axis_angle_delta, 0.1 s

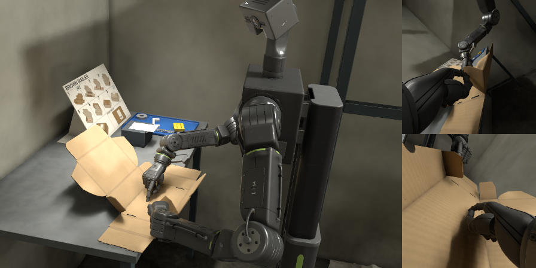R 414 -63 859, 1 17 -98, 38 91 16, 0, tips 28 65 79, 24 93 102, 4 34 54, -8 31 50, -19 32 45. L 337 142 898, 18 -46 -87, -27 83 -49, 0, tips 27 -66 79, 24 -92 102, 4 -33 54, -8 -31 50, -18 -32 46. Base. Camera 82 1271 1699, 12 -91 -39, -98 -16 7

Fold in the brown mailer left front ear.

right position: -0.3 0.0 -0.7; rotation: -0.85 0.35 0.38 1.7; thumb: 0.0 0.0 0.0; index: 0.1 -1.3 0.3; middle: 0.0 0.0 0.0; ring: 0.0 0.0 0.0; little: 0.0 0.0 0.0
left position: 1.1 5.1 0.2; rotation: -0.40 0.07 0.91 9.3; thumb: 0.0 0.0 0.0; index: 0.1 -0.2 -0.2; middle: 0.0 0.0 0.0; ring: 0.0 0.0 0.1; little: 0.0 0.0 0.0
base: 0.0 0.0 0.0
